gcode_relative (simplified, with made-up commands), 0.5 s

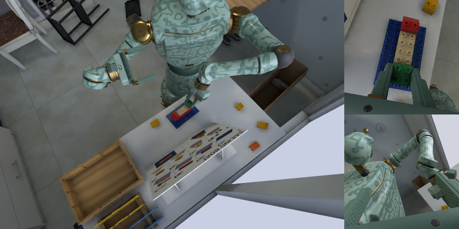R 427 -209 354, -26 96 -11, 94 22 -27, 110. L 494 -50 71, 28 -45 -85, -85 -53 0, 30. Base. Camera 898 -127 942, -38 -2 -93, 11 99 -7

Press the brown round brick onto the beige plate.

T2 G91 G1 X-0.2 Y-0.1 Z8.1 A-0.3 B-0.1 C0.0 S46.3
